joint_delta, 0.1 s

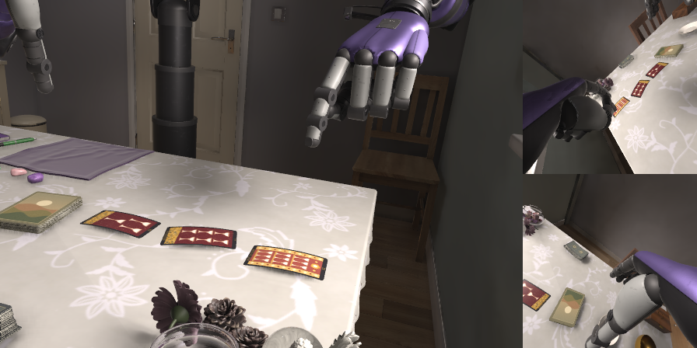R joints 46 -2 -51 96 4 -102 52, 747 80 963, 0 0 -100, 100 0 0, 168, tips 26 -18 216, 37 182 218, 7 183 219, -22 184 213, -49 181 180. L joints -45 58 36 127 63 -46 1, 519 632 910, 13 -3 -99, -96 24 -14, 0, tips 57 -137 165, 50 -192 212, 10 -71 112, -17 -66 103, -38 -66 95. Torso joints 544. Camera 1281 697 1079, -91 -27 -32, -31 95 7

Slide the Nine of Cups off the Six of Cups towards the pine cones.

done
